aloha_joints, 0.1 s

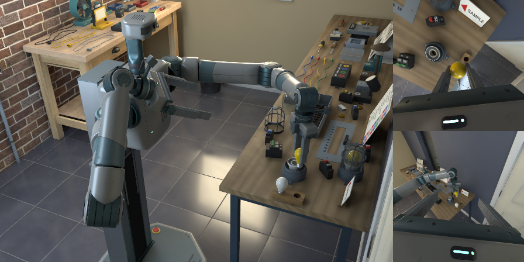R joints 80 60 -6 134 -72 90 48, 422 -249 556, 62 65 -43, 62 -75 -23, 128. L joints 87 21 -77 80 -95 101 97, 687 92 187, 1 0 -100, 62 -79 0, 44. Torso joints 750. Base. Camera 883 -1273 1155, -36 77 -53, 92 40 -4
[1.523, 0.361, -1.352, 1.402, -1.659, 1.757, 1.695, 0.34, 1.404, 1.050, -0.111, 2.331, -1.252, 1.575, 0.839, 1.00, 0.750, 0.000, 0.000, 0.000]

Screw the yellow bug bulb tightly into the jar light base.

[1.526, 0.513, -1.374, 1.525, -1.613, 1.740, 1.908, 0.29, 1.405, 1.050, -0.112, 2.329, -1.252, 1.575, 0.838, 1.00, 0.750, 0.000, 0.000, 0.000]
